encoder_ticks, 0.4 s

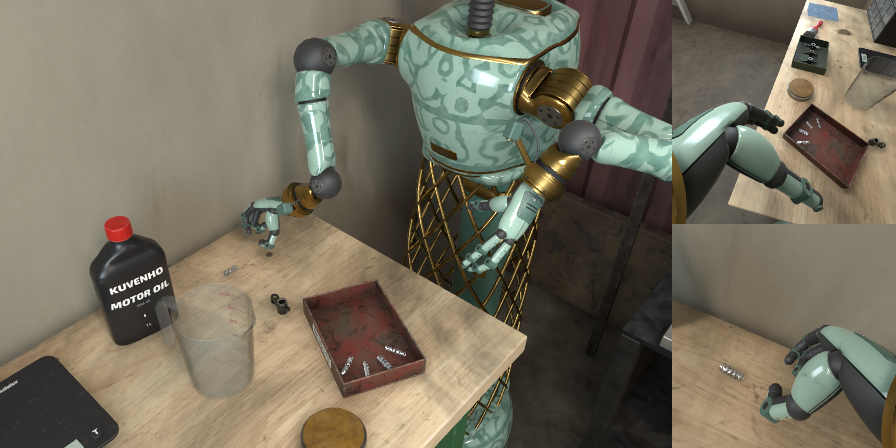R joints 105 -3 24 90 84 67 14, 452 -191 47, 45 -10 -89, -8 -99 7, 18, tips 14 18 90, 14 60 91, 5 36 62. L joints 155 97 41 136 86 68 -81, 354 211 221, 12 -73 -67, -77 -50 40, 81, tips 13 10 103, 18 -89 104, 3 -89 105. Torso joints 744. Camera 1039 589 825, -57 -55 -61, -69 73 -1
3248,2018,2321,3075,3003,2814,2213,18,14,18,90,14,60,91,5,36,62,3813,3154,2513,3592,3024,2822,1123,81,13,10,103,18,-89,104,3,-89,105,744

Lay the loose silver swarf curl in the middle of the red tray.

3200,2019,2317,2955,3015,2804,2130,18,14,18,90,13,61,91,5,36,63,3812,3153,2512,3591,3024,2821,1123,81,13,10,103,18,-89,104,3,-89,105,744
